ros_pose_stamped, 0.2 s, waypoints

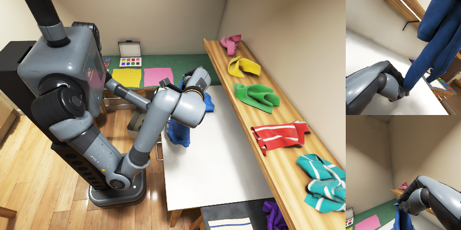R 469 -100 1349, -14 80 -58, 79 44 42, 0, tips 14 40 124, 24 50 125, 6 54 125, -13 48 121. L 443 -74 889, -1 -94 -34, -100 1 0, 0, tips 17 -37 124, 24 -51 125, 6 -51 126, -13 -48 121. Base. Camera 328 -573 1721, 13 63 -77, 99 -14 5
right_pose: {position: {x: 0.4687, y: -0.1004, z: 1.3488}, orientation: {x: -0.367, y: -0.809, z: -0.380, w: 0.258}}
right_gripper: {position: 0.0000}
right_thumb: {thumb_x: 0.0139, thumb_y: 0.0395, thumb_z: 0.1238}
right_index: {index_x: 0.0237, index_y: 0.0496, index_z: 0.1247}
right_middle: {middle_x: 0.0056, middle_y: 0.0535, middle_z: 0.1254}
right_ring: {ring_x: -0.0126, ring_y: 0.0478, ring_z: 0.1209}
left_pose: {position: {x: 0.4432, y: -0.0744, z: 0.8891}, orientation: {x: 0.577, y: -0.581, z: 0.403, w: 0.408}}
left_gripper: {position: 0.0000}
left_thumb: {thumb_x: 0.0166, thumb_y: -0.0366, thumb_z: 0.1243}
left_index: {index_x: 0.0238, index_y: -0.0511, index_z: 0.1250}
left_middle: {middle_x: 0.0056, middle_y: -0.0506, middle_z: 0.1263}
left_ring: {ring_x: -0.0126, ring_y: -0.0478, ring_z: 0.1207}
base: {forward: 0.0000, left: 0.0000, turn_left: 0.000}

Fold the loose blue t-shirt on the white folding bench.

right_pose: {position: {x: 0.4687, y: -0.1003, z: 1.3488}, orientation: {x: -0.364, y: -0.813, z: -0.374, w: 0.256}}
right_thumb: {thumb_x: 0.0232, thumb_y: 0.0789, thumb_z: 0.1026}
right_index: {index_x: 0.0219, index_y: 0.0273, index_z: 0.1134}
right_middle: {middle_x: 0.0056, middle_y: 0.0400, middle_z: 0.1181}
right_ring: {ring_x: -0.0122, ring_y: 0.0477, ring_z: 0.1209}
left_pose: {position: {x: 0.4431, y: -0.0748, z: 0.8881}, orientation: {x: 0.577, y: -0.583, z: 0.402, w: 0.407}}
left_thumb: {thumb_x: 0.0226, thumb_y: -0.0771, thumb_z: 0.1027}
left_index: {index_x: 0.0218, index_y: -0.0280, index_z: 0.1130}
left_middle: {middle_x: 0.0056, middle_y: -0.0354, middle_z: 0.1172}
left_ring: {ring_x: -0.0122, ring_y: -0.0478, ring_z: 0.1207}
base: {forward: 0.0002, left: 0.0000, turn_left: -0.001}
